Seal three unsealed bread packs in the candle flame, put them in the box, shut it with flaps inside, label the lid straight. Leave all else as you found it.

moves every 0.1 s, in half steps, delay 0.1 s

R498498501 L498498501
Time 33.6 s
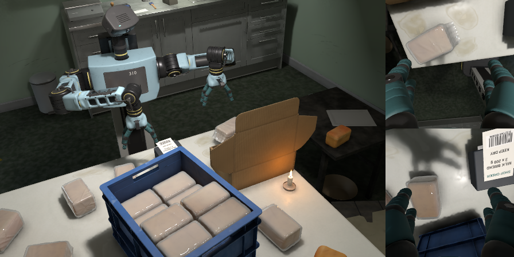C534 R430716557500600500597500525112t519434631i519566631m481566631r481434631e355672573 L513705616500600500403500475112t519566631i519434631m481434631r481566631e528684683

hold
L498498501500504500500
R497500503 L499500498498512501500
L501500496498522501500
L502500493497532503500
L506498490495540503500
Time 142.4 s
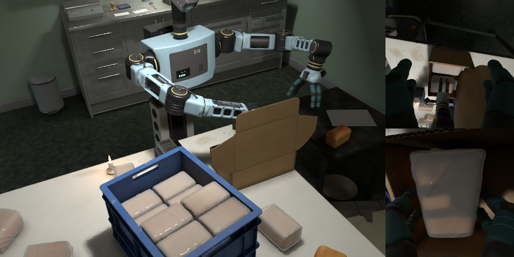C534 R529742554469594487587534536090t518446632i519552632m481552632r481447631e471672561 L603697594478596484556499417112t518566631i519434631m481434631r481566631e596663674

R518392512t500498499i500504499m500504499r500497500 L405510540520494474500
R508370506t500496499i500506499m500506499r500495500e508436498
R475372500503506497500t500494500i500508500m500508500r500494500e473436470 L474502511
R438390494507514494500i500506500m500506500r500495500e432430446 Le501502496
R392426490511522489500e380450422 L494500502
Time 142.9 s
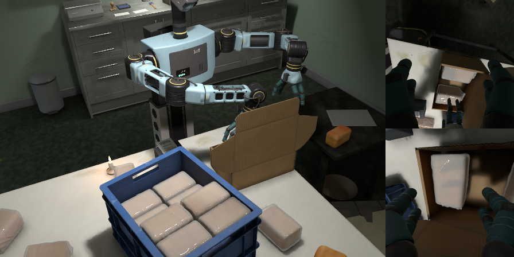C534 R531720556470594488587533536101t518441631i519558631m481558631r481442631e472662561 L590699600492599493559500419112t518566631i519434631m481434631r481566631e596663678

R353454483515530486500e339464417
R326476484518534483500
R315486483518538483500
R314492486520538482500
R312494486520538482500
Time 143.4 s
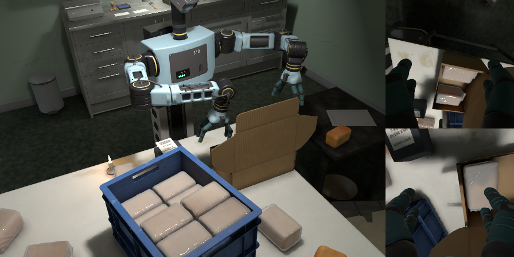C534 R503712552480598501596519520105t518440631i519560631m481560631r481440631e442655545 L590699600491599494559500419112t518566631i519434631m481434631r481566631e596663677

R312494486520538482500
R312494486520538482500e284508558 L498498501499500498500
R312496486520538482500e291510585
R317496489520538482500
R359498492515530486500 L499500502
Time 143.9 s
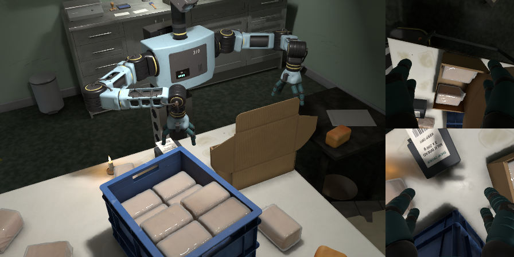C534 R467711549496598517600504496105t518440631i519560631m481560631r481440631e398658551 L590699600492599494559500419112t518566631i519434631m481434631r481566631e596663678

R414498496
hold
hold
hold
hold
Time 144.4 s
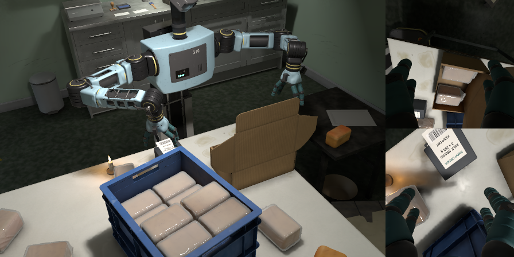C534 R453710548504597522599500486105t518440631i519560631m481560631r481440631e380659563 L590699600492599494559500419112t518566631i519434631m481434631r481566631e596663677

hold
hold
hold
R499500502 L499498504
hold
hold
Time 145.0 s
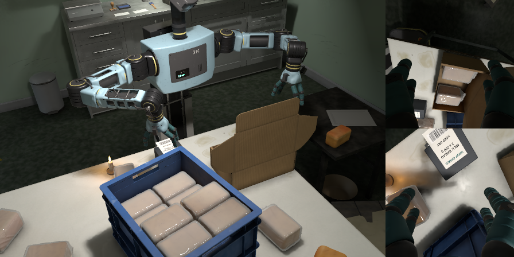C534 R453711548503597522599500486105t518440631i519560631m481560631r481440631e380659563 L590699600492599494559500419112t518566631i519434631m481434631r481566631e596663678

hold
R499498502 L499500502
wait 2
B499499500
B497496501
B494491503
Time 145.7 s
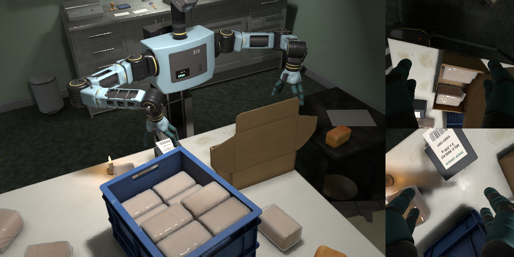C534 R453710548503597522599500486105t518440631i519560631m481560631r481440631e379659563 L590699600492599494559500419112t518566631i519434631m481434631r481566631e596663678

B490485505
B485479507
B481473508
B478468510
B475463511
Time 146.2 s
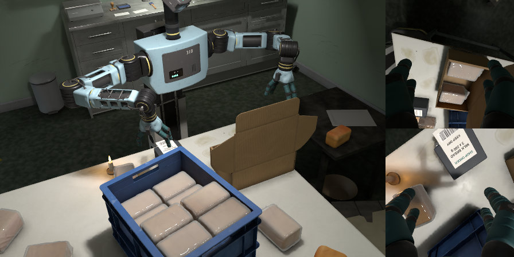C534 R445710549503597522599500488105t518440631i519560631m481560631r481440631e371659562 L581699603492599494560500420112t518566631i519434631m481434631r481566631e585663681

B472458513
B469454514
B467450515
B464447516
B462444517
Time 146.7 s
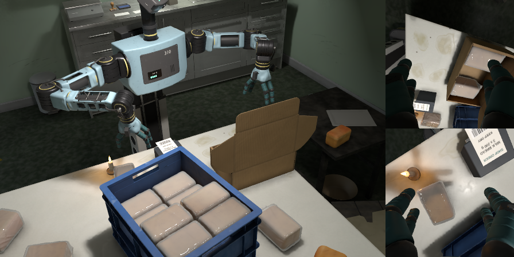C534 R424710548502597522600500492105t518440631i519560631m481560631r481440631e349659558 L556699609492599493564500423112t518566631i519434631m481434631r481566631e557663687

B460441518
B459439519
B458437519
B458437519
B458436519
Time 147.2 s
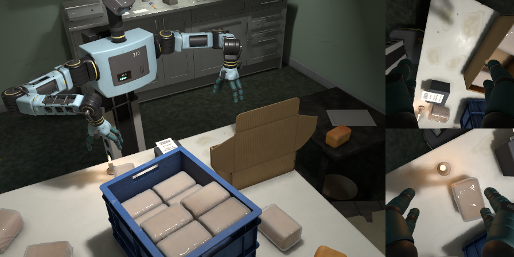C534 R394710546500597522600500499105t518440631i519560631m481560631r481440631e319659551 L522699616493599493569500427112t518566631i519434631m481434631r481566631e518663693

B458437520
B458437520
B459439519
B460441518
B462443517
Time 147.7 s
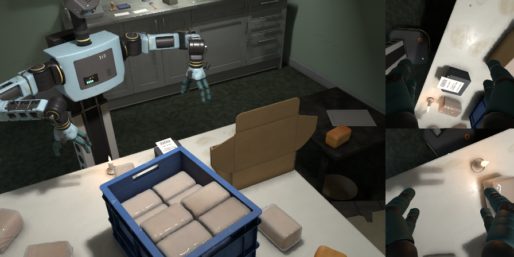C534 R362710542499597522600500506105t518440631i519560631m481560631r481440631e287659541 L485699620493599492574500432112t518566631i519434631m481434631r481566631e476663697

B463446516
B466449515
B468453514
B471457513
B474462512
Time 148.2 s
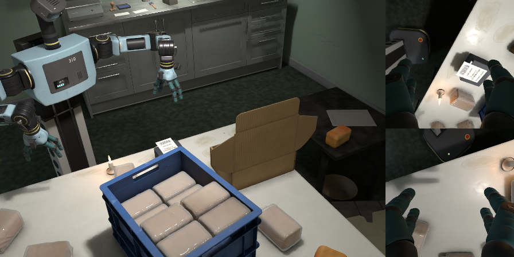C534 R338710537498597522599500511105t518440631i519560631m481560631r481440631e261659532 L457699621494599492577500436112t518566631i519434631m481434631r481566631e441663698

B478467511
B481472509
B485478507
B489484505
B492489503
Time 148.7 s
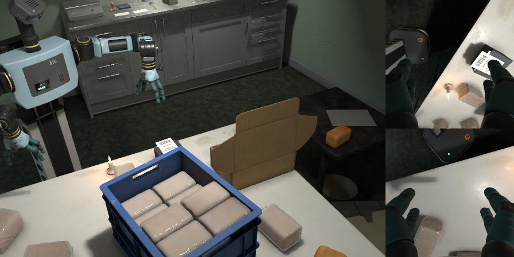C534 R321711532497597522599500515105t518440631i519560631m481560631r481440631e246659525 L437699622494599492580500439112t518566631i519434631m481434631r481566631e420663698

hold
hold
hold
hold
hold
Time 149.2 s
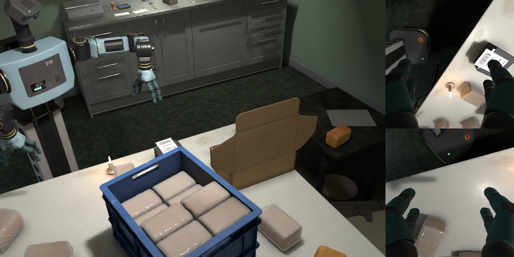C534 R318710532496597522599500516105t518440631i519560631m481560631r481440631e244659524 L433699622494599492580500440112t518566631i519434631m481434631r481566631e416663698

hold
hold
hold
hold
R487504450500512500500
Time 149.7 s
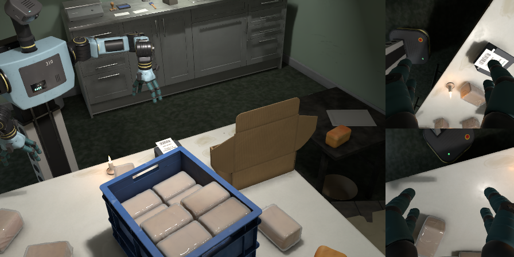C534 R318710532497597522599500516105t518440631i519560631m481560631r481440631e243659524 L433699622494599492580500440112t518566631i519434631m481434631r481566631e416663698

R474508395500524500500
R462512351500534500500
R458516333500536500500
R456516328498538501500
R456516328498538501500
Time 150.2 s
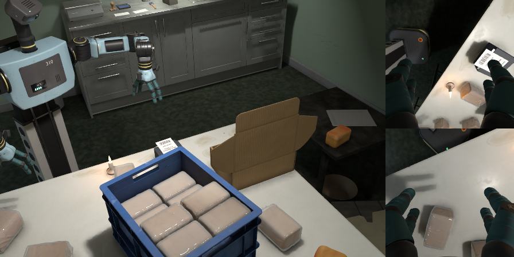C534 R314712513500597523600500501105t518440631i519560631m481560631r481440631e242659525 L433699622494599492580500440112t518566631i519434631m481434631r481566631e416663698

R456516328496540501500
R459514337496538501500
R468510382496528501500
R482506432
hold
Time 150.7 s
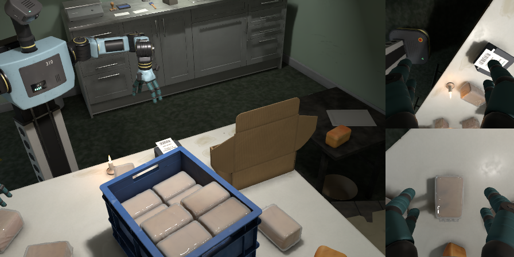C534 R307715481505597524597501476105t518440631i519560631m481560631r481440631e249660522 L433699622494599492580500440112t518566631i519434631m481434631r481566631e416663698

hold
hold
hold
hold
hold
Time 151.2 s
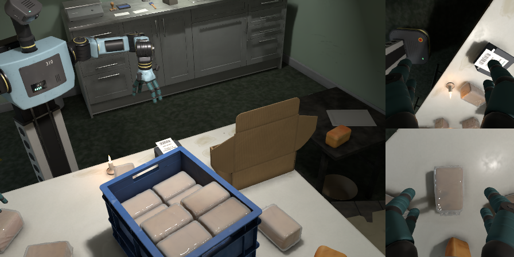C534 R306716477506597522597500474105t518440631i519560631m481560631r481440631e250661521 L433699622494599492580500440112t518566631i519434631m481434631r481566631e416663698

R501498502
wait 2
R501540502488500501500
R499584502476498504500e485506504
R497620503465498509500
R497626503463498510500
R497614505471498506500
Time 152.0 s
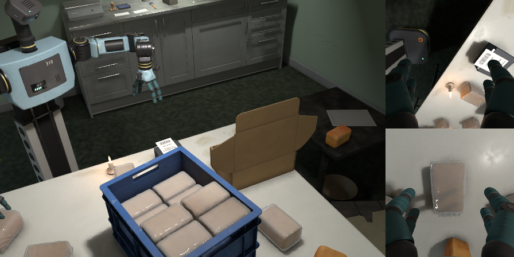C534 R306726477503599513597500474105t518440631i519560631m481560631r481440631e249662522 L433699622494599492580500440112t518566631i519434631m481434631r481566631e416663698

R497596505
R499580504
R499566502
R499546502
hold
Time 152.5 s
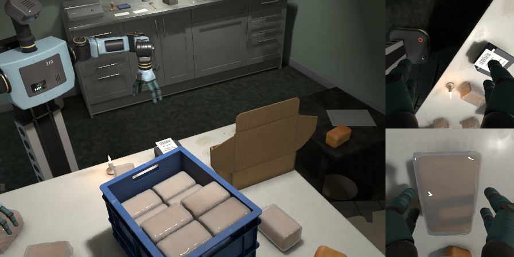C534 R306745477500600500597500475105t518440631i519560631m481560631r481440631e249665522 L433699622494599492580500440112t518566631i519434631m481434631r481566631e416663698

hold
Rt500505500i500495500m500495500r500505500
hold
Rt500505500m500495500r500505500
Rt500505500i500496500m500495500r500505500
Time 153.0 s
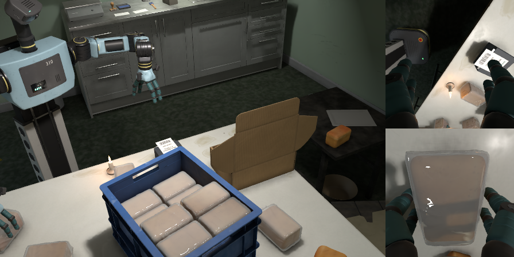C534 R306748477500600500597500475097t518444631i519557631m481557631r481443631e249666522 L433699622494599492580500440112t518566631i519434631m481434631r481566631e416663698

Rt500505500i500496500m500495500r500505500
Rt500505500i500496500m500495500r500505500
Rt500505500i500496500m500495500r500505500
Rt500506500i500495500m500495500r500505500
Rt500506500m500495500r500505500
Rt500506500i500495500m500495500r500506500
Rt500506500i500495500m500494500r500506500
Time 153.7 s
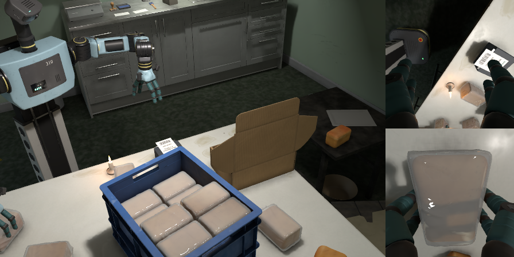C534 R306748477500600500597500475081t519453631i519550631m481550631r481451631e249666522 L433699622494599492580500440112t518566631i519434631m481434631r481566631e416663698

Rt500506500i500495500r500506500
Rt500506500i500499500m500499500r500501500
Rt500504501i500495501m500494501r500506501
Rt500505501i500492501m500492501r500508501
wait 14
R501468502
R501436502
R501410502
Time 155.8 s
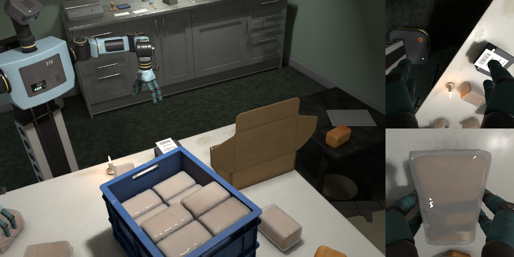C534 R306747477500600500597500475076t519456631i519548631m481547631r481454631e249666522 L433699622494599492580500440112t518566631i519434631m481434631r481566631e416663698

R499394502
R499382502
R502374508
R517388531502494501500
R533412562502490501500
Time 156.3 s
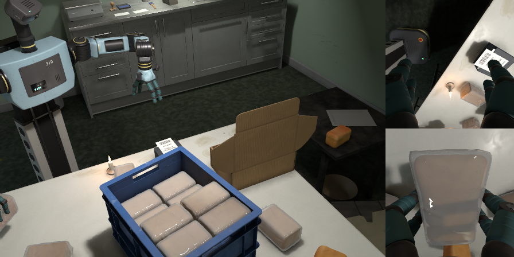C534 R306725477501600500597499475076t519456631i519548631m481547631r481454631e245662523 L433699622494599492580500440112t518566631i519434631m481434631r481566631e416663698

R555444599505482503500
R573470625507478502500
R583488641509474502500e527494486 Le502500499
R585496649509474502500
R586498653508474500500
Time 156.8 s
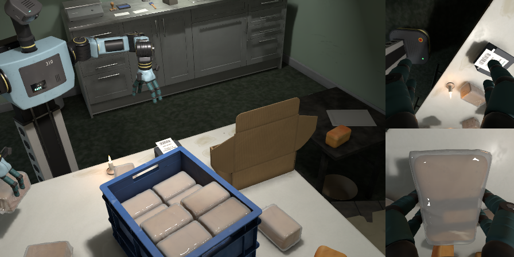C534 R316717494500600502599501486076t519456631i519548631m481547631r481454631e246660523 L433699622494599492580500440112t518566631i519434631m481434631r481566631e416663698

R586500653508474500500
R587500655510474499500
R587500655510474499500
R587500655510474499500e604504478
R586498653510474499500e616504484
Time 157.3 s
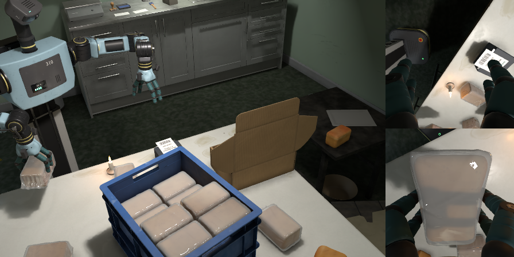C534 R335717527498600507600502505076t519456631i519548631m481547631r481454631e258660519 L433699622494599492580500440112t518566631i519434631m481434631r481566631e416663698

R586498653508472500500e628504491
R586498653508472500500e639502500
R587500655508472500500e641504510
R587500655510474499500e647508525
R587500655510474499500e649508539 Le501500498
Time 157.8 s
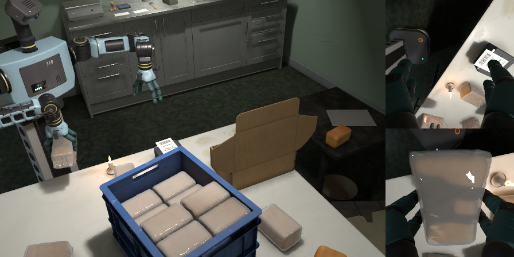C534 R352717556495599511597502523076t519456631i519548631m481547631r481454631e282661517 L433699622494599492580500440112t518566631i519434631m481434631r481566631e416663698

R584502651510474499500e644512551
R575514635508476498500e627514555
R561532612508480498500
R539560575
R520580542
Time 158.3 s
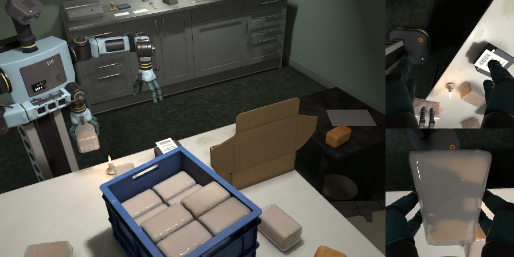C534 R367720582492599515592501538076t519456631i519548631m481547631r481455631e309663526 L433699622494599492580500440112t518566631i519434631m481434631r481566631e416663698

R505568517
R500544506
hold
hold
hold
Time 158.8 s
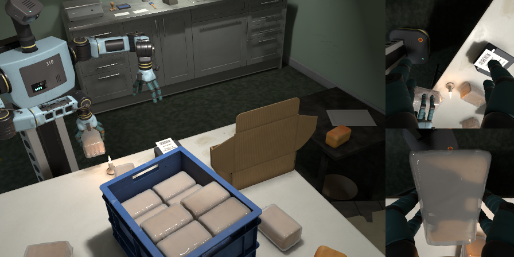C534 R369730586493598516592500540076t519456631i519548631m481547631r481455631e313669530 L433699622494599492580500440112t518566631i519434631m481434631r481566631e416663698

hold
hold
hold
R496498499
hold
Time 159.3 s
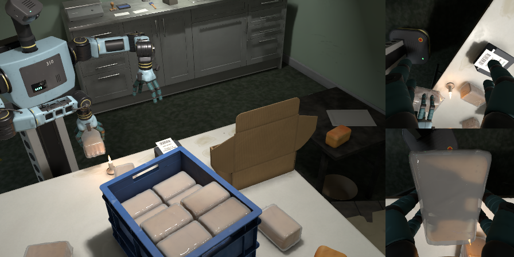C534 R369730586493598516592500540076t519456631i519548631m481547631r481455631e313669530 L433699622494599492580500440112t518566631i519434631m481434631r481566631e416663698

hold
R496498499
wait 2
R503504489
R509512479
R515520469
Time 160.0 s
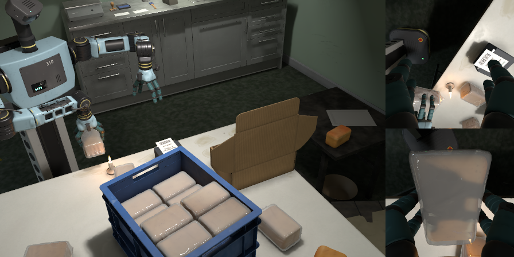C534 R369730586493598516592500540076t519456631i519548631m481547631r481455631e313669529 L433699622494599492580500440112t518566631i519434631m481434631r481566631e416663698

R516522467
R515516477
R514508490
R513502501
R512498505
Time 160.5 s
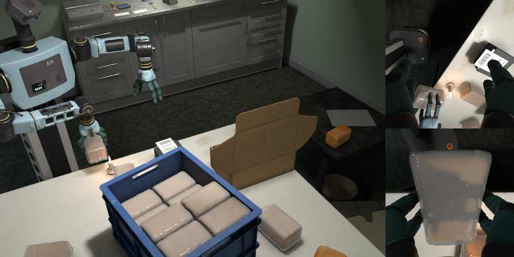C534 R372734580493598516592500540076t519456631i519548631m481547631r481455631e313671530 L433699622494599492580500440112t518566631i519434631m481434631r481566631e416663698

R512498507
R512498505
R512498505
R512496505
R512496507
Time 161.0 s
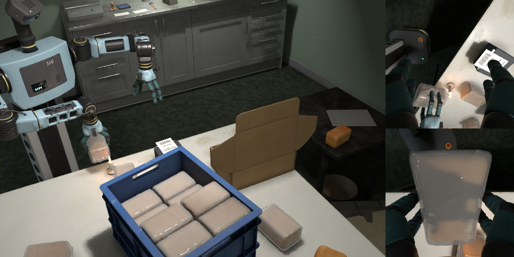C534 R375734581493598516592500540076t519456631i519548631m481547631r481455631e315671532 L433699622494599492580500440112t518566631i519434631m481434631r481566631e416663698

R512498507
R512498507
R512498507
R512498507
R512498505
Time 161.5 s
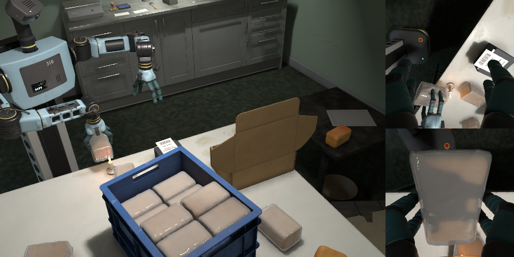C534 R378734583493598516592500540076t519456631i519548631m481547631r481455631e317671534 L433699622494599492580500440112t518566631i519434631m481434631r481566631e416663698

R512498505
R510496508
R512496505
R512498507
R512498507
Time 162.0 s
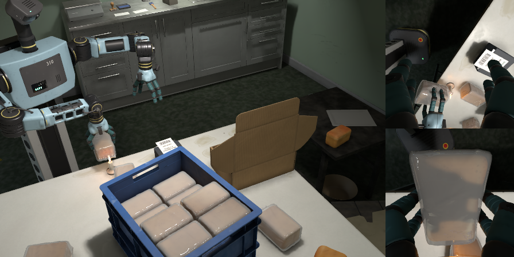C534 R381734584493598516592500540076t519456631i519548631m481547631r481455631e320671536 L433699622494599492580500440112t518566631i519434631m481434631r481566631e416663698

R512498507e516492512
R512498505e513492511
R512498505
R512498505
R512498507
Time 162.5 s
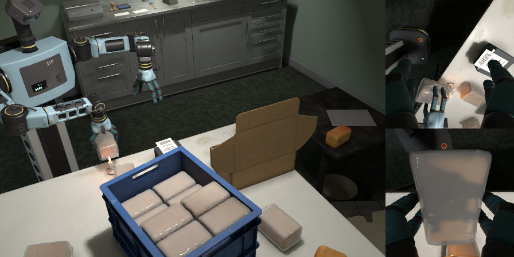C534 R384734585493598516592500540076t519456631i519548631m481547631r481455631e322670538 L433699622494599492580500440112t518566631i519434631m481434631r481566631e416663698

R512498507
R510498508
R510498506
R512496505
R512496507
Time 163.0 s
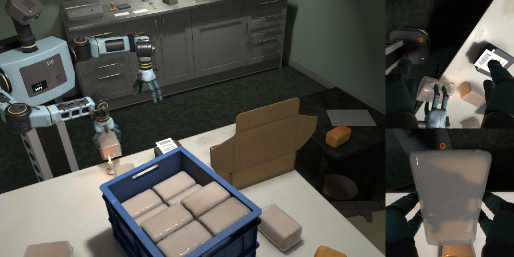C534 R387734587493598516592500540076t519456631i519548631m481547631r481455631e324670540 L433699622494599492580500440112t518566631i519434631m481434631r481566631e416663698

R512496507
R512498507
R512498505
R512498505
R512498505
